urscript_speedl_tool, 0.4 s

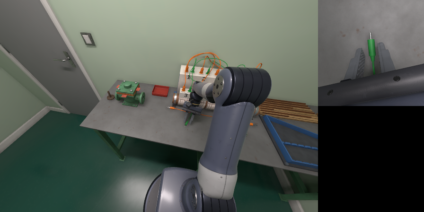R 187 579 388, -18 90 -39, -91 -1 41, 26. Base. Head 12 48. Camera 1453, 0 74 67, 100 0 0

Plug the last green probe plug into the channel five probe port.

speedl(in_tool([-0.004, -0.001, 0.022, 0.00, -0.01, 0.00]), a=5)
rq_move(195)
set_base([0.000, 0.000, 0.000])
set_head([0.00, 0.00])
